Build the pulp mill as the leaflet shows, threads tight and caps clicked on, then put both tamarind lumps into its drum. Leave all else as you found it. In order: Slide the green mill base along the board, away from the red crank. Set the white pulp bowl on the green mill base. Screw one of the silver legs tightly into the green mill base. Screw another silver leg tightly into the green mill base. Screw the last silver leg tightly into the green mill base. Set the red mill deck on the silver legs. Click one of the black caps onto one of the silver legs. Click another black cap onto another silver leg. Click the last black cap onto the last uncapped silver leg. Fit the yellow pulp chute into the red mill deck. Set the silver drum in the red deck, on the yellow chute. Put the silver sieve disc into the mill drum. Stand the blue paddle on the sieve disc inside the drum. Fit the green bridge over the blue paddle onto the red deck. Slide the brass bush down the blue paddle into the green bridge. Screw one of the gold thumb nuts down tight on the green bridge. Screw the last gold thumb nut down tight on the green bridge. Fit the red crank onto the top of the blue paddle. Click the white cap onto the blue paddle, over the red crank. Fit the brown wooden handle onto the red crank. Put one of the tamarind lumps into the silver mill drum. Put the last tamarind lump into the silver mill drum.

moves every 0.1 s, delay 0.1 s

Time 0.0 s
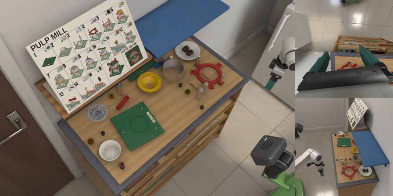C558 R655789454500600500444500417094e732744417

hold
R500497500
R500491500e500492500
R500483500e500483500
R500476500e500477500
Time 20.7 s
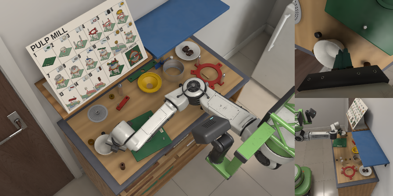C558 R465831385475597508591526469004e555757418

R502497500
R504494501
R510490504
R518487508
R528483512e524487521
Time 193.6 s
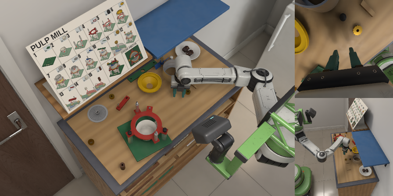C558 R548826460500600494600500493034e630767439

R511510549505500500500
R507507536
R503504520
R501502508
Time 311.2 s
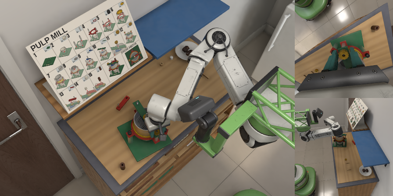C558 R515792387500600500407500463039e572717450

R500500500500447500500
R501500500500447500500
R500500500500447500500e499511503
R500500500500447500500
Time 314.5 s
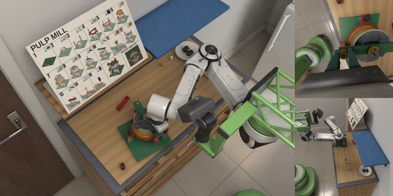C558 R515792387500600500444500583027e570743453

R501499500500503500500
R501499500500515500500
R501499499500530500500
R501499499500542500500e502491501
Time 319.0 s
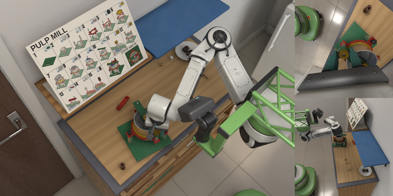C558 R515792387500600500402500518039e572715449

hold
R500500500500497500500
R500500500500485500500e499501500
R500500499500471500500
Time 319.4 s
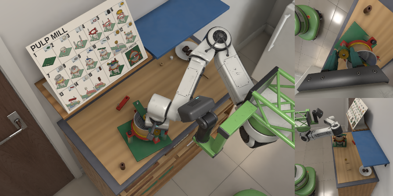C558 R515792387500600500401500515039e573715449

R501500499500459500500
R501500500500451500500e500510503
R500499501500448500500
R500499500500447500500
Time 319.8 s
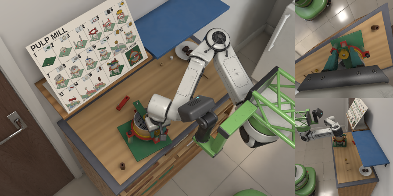C558 R515792387500600500411500455039e572718450

R500500500500447500500
R500500499500447500500e499509502
R500500500500447500500
R500499500501446500500
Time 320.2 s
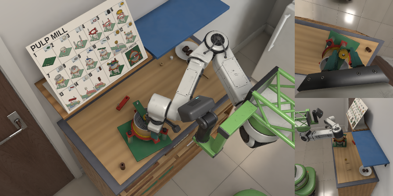C558 R515792387500600500467500406039e572723451

R500500500501447500500e499508502
R500500499500447500500
R501500500500447500500
R500499500500447500500e499511502
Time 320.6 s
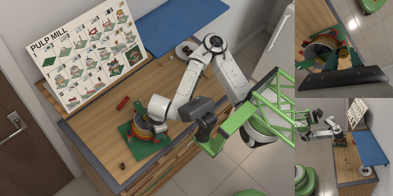C558 R515792387500600500542500409039e572727452

R500499500500447500500
R500500500500447500500e499508501
R500500500500447500500
R500500500500446500500e498508500
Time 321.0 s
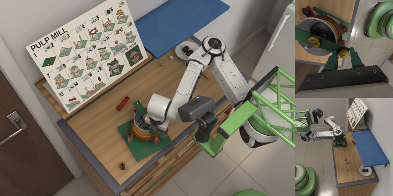C558 R515792387500600500593500464039e571732453

R500500499500446500500
R501499500500447501500
R501499500500447501500e501506501
R500500500500447500500
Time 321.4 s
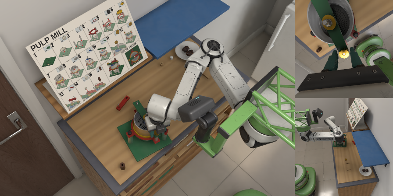C558 R515792387500600500592500539039e571736453

R500500500501447500500
R500500500500447500500
R500500500500447500500e499507500
R500500500500447500500
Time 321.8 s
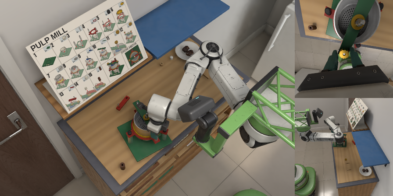C558 R515792387500600500547500588039e570739453

R500500500500447500500
R500499500500449500500e499506500
R500499500500455500500
R501500500500465500500
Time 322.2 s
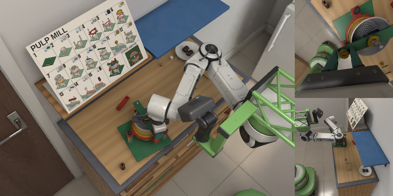C558 R515792387500600500466500594039e570742453

R500501500500480500500
hold
R500499500
R500499500500500500461
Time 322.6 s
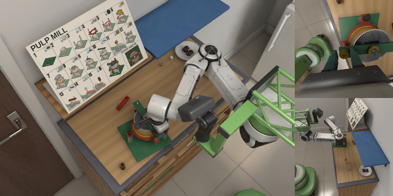C558 R515792387500600500444500583039e570743453

hold
hold
hold
hold
R501500499
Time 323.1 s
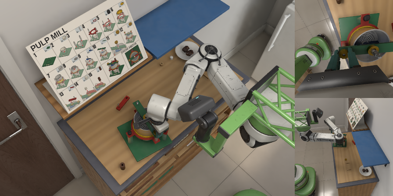C558 R515792387500600500444500583027e570743453

R501500499500503500500
R501500499500516500500
R501500499500530500500e503494502
R501500499500543500500
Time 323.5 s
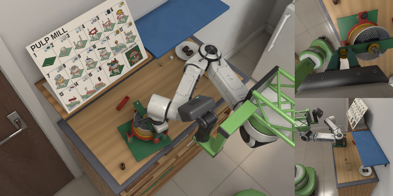C558 R515792387500600500456500590027e570743453

R501500499500551500500
R501500499500554500500e501493500
R501500499500554500500
R501500499500555500500e501491500
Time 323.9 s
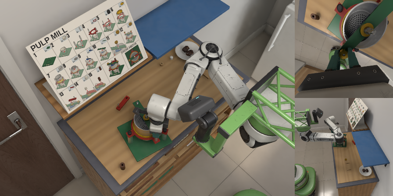C558 R515792388500600500526500597027e570740453

R501500499500555500500
R501500498500555500500e501490500
R501500498500555500500
R501500498500555500500e501488499
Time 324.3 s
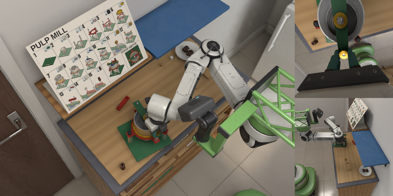C558 R515792388500600500581500558027e571737453

R501500498500555500500
R500500498500555500500
R500500498499555500500
R500500498499555500500e501490499
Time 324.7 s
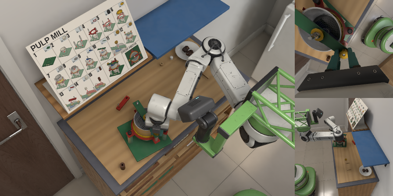C558 R515792388500600500599500483027e571733453

R500500498500555500500
R500500498500554500500
R500500498499554500500e500491498
R500500498499555500500
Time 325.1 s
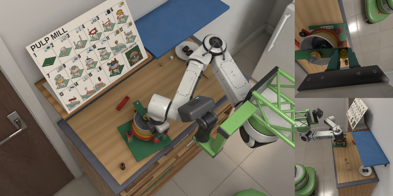C558 R515792388500600500550500414027e572729452

R499500499499554500500e501489498
R499500499500547500500
R499500499500539500500
R499500499500533500500
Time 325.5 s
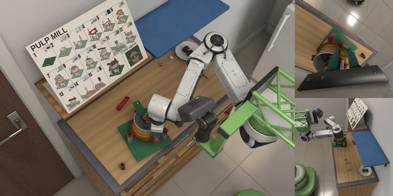C558 R515792387500600500489500401027e572725452

R499500499500530500500
R499500499500529500500e500493499
R499500499500528500500
R499500499499528500500
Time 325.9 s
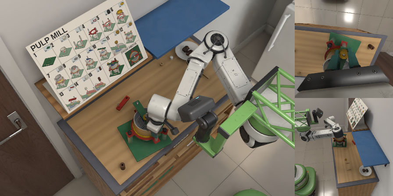C558 R515792387500600500443500418027e572723451

R500500499500526500500
R500500499500517501500
hold
R500500500499504500500
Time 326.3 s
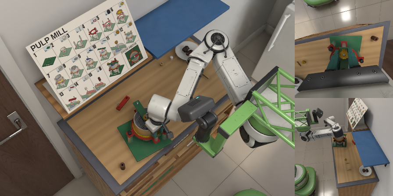C558 R515792387500600501424500435027e572721451

hold
R500500500500503500513
hold
hold
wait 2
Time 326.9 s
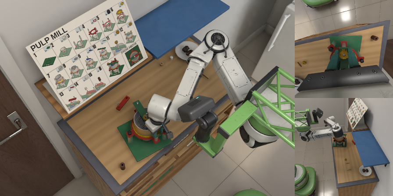C558 R515792387500600500423500436027e572721451

hold
hold
hold
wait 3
R500495499
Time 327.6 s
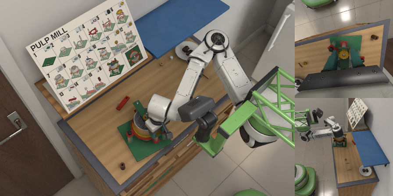C558 R515792387500600500422500438040e572721451

R500488499500500500504
R501483502500496500500e506489499
R502482507500490500500e510490501
R506485517500483500500e519496506
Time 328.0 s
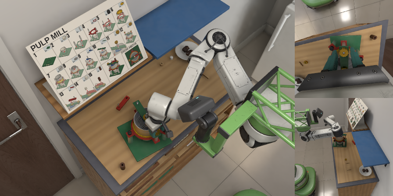C558 R515788387500600500423500436040e573719450

R512489529500478500500
R518498539500475500500
R522507546500472500500
R525515550500470499500
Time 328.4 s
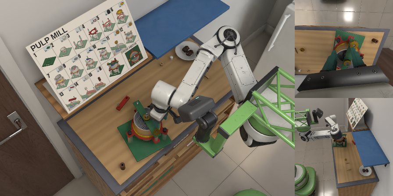C558 R519784396499600500441500419044e585720455

R527520550500470499500e551524511
R527524549500470500500e552523507
R527527548501470500500
R527529548501470500500
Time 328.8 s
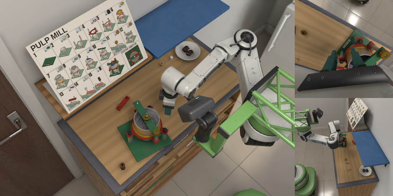C558 R531792419500600499484499401044e607730460

R527530547501470500500
R527532547500470500500e543523495
R527534546500469500500e539518493
R527535546501469500500
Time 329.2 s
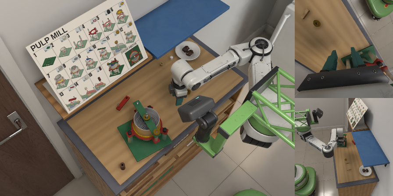C558 R543805439500600499527499404044e626741458

R527536545501470500500
R526536543501471500500
R525536540501472500500e521513492
R520530533501477500500e514509494
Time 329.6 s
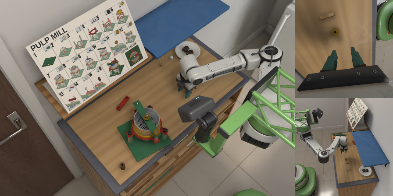C558 R554820458500600499565499424044e639749455

R514522523501484500500e509507496
R508513513500491500500e505503498
hold
R500500501
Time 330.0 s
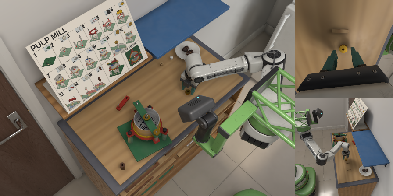C558 R561830468500600500581500442044e643752453

hold
hold
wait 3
R499500499
hold
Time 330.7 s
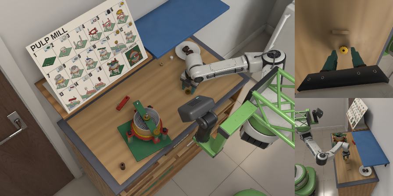C558 R561831468500600500582500443044e643752453

hold
hold
R500507500500498501500
R499515501500497501500
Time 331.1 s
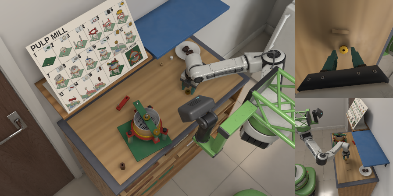C558 R561831468500600500582500443044e643752453

R500516500
R500511500501499500500
R500505500
R500502500
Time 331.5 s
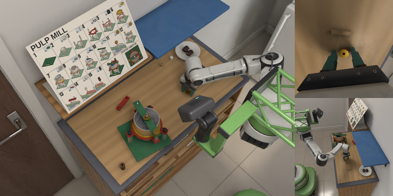C558 R561836468500600500584500445044e643756453

hold
R500500499500500500460
R500500500500500500460
R500500500500500500460
R500499500500500500460
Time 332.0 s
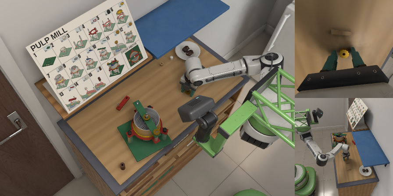C558 R561837468500600501584501446043e643756453

R500499499500500500467
hold
R500500500
hold
hold
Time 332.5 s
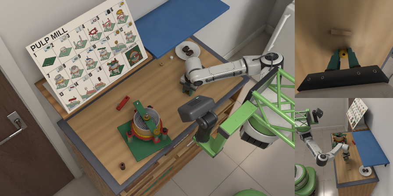C558 R561837468500600501584501446027e643756453

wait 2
R499496499
R497492498
R491487494
R484483489
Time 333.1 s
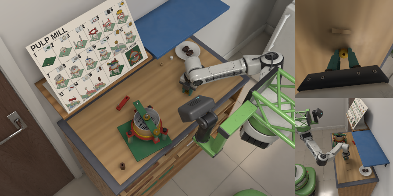C558 R560835468500600501584501446027e642756453

R476477483
R469472478e474485510
R464468474e467482511
R461466472e464483510
